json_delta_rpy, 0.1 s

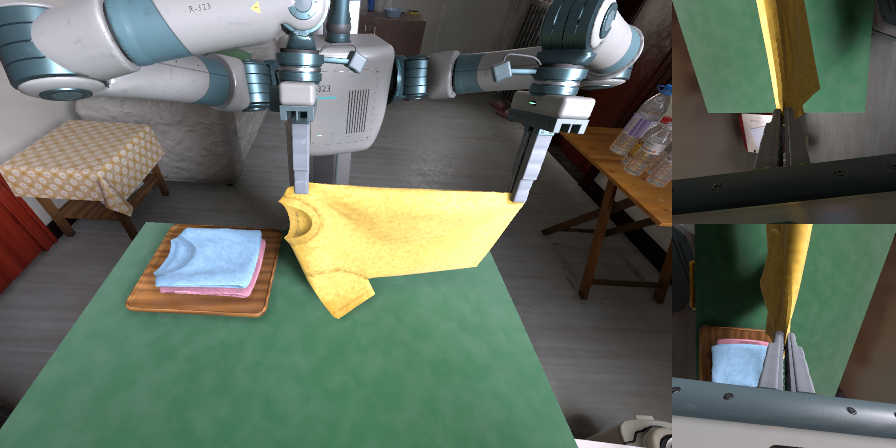R 487 -196 1052, 26 -7 -96, 92 -27 27, 4. L 599 175 1051, 27 -8 -96, -92 28 -28, 4. Camera 911 -280 1372, -68 25 -69, 29 95 5

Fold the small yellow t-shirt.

{"right": {"position": {"x": -1.8, "y": 0.7, "z": 11.5}, "rotation": {"roll": -0.3, "pitch": -0.9, "yaw": 0.8}, "grip": 0.01}, "left": {"position": {"x": -6.7, "y": 2.3, "z": 11.5}, "rotation": {"roll": -0.3, "pitch": -0.7, "yaw": 0.7}, "grip": 0.00}}
